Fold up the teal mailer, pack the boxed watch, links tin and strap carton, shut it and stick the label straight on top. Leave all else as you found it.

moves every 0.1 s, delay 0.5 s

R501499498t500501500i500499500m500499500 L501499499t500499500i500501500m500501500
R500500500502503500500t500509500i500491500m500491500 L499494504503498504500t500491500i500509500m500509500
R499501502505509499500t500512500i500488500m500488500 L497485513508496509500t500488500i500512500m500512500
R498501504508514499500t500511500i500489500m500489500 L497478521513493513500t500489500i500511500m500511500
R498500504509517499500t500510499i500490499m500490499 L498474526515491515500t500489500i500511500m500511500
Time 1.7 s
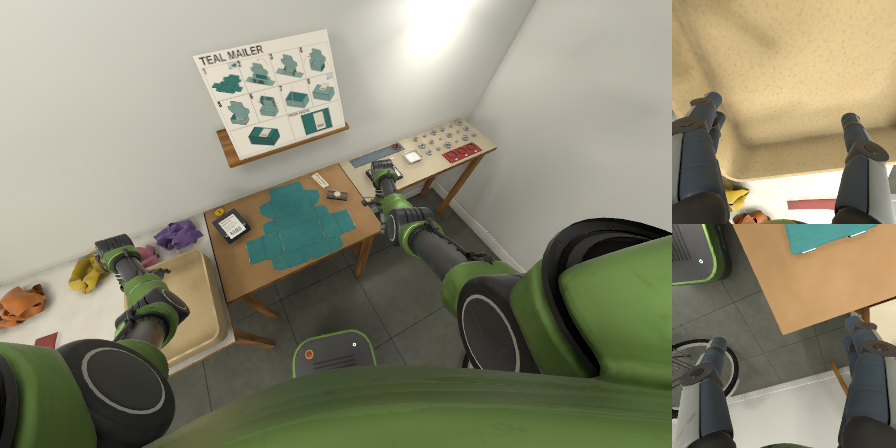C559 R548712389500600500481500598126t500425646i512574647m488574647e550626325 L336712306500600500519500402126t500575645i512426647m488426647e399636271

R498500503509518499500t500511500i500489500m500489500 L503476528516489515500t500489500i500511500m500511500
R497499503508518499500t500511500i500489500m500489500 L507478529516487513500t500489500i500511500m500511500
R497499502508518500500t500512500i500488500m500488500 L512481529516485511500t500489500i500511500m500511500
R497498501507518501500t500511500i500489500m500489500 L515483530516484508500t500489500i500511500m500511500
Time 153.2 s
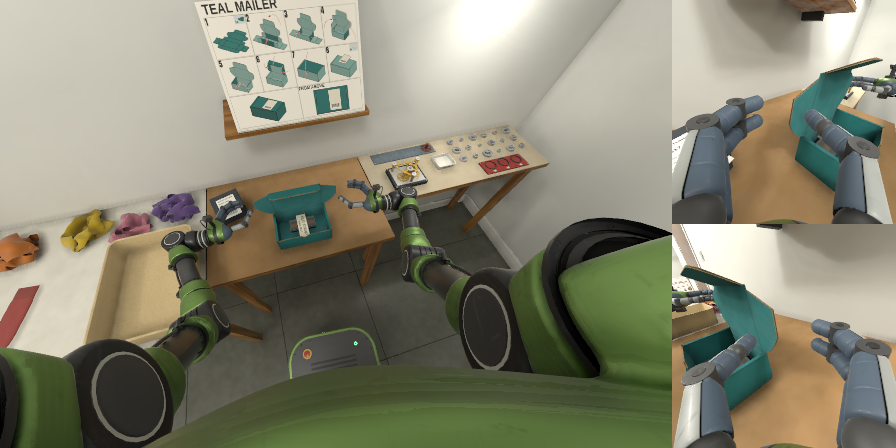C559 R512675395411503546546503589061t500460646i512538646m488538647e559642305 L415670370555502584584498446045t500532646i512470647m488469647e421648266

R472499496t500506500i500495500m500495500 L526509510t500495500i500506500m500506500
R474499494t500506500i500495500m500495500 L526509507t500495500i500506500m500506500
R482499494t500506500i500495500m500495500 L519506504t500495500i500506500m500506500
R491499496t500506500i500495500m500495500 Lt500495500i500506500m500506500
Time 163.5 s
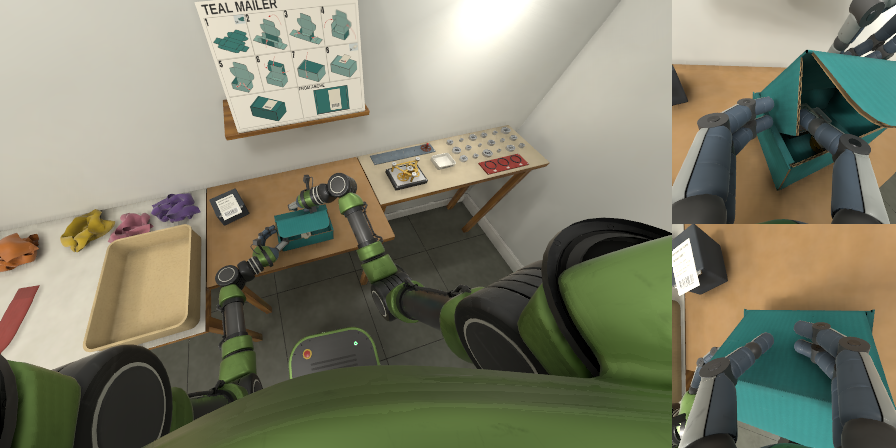C559 R468674374459585532588527540022t500480645i512519646m488519646e540650286 L446687353521520596598489481031t500525645i512477646m488477646e449656225

L540473471493495499500
L535459489493496499500
L528450506493496499500
L521449523494497499500
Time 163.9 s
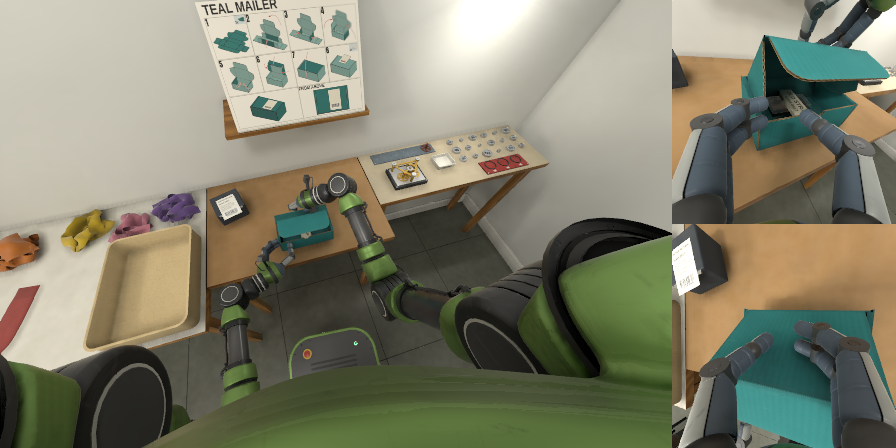C559 R468674375459585532588527540022t500480645i512519646m488518647e540650287 L455685337519523595598488484034t500526645i512475646m488475646e454651208

L517454534495498499500
L516473541496499499500
L516491541496500499500
L512502530
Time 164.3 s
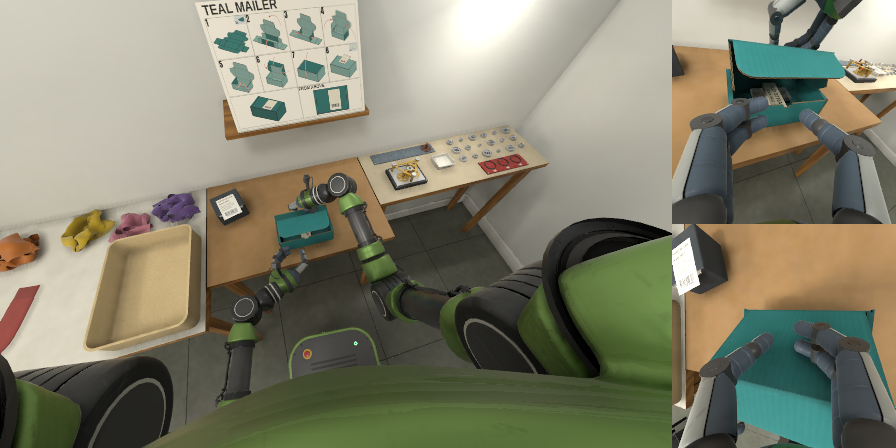C559 R467674375459585532588527540022t500480645i512519646m488519647e540650287 L466677331514530594599487490034t500526645i512475646m488475646e449647196

L507503515
hold
hold
hold
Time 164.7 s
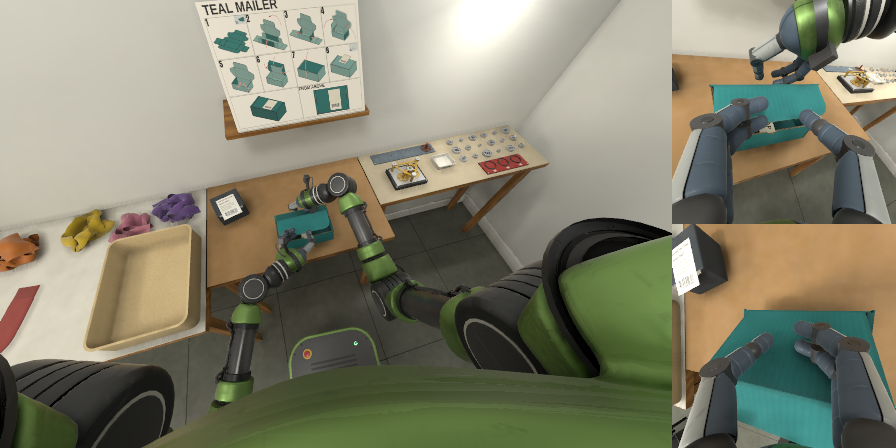C559 R468674375459585532588527540022t500480645i512519646m488519647e540650287 L472663342512536593599485493034t500526645i512475646m488475646e443651204

hold
hold
R500498500 L500504501
L499509502
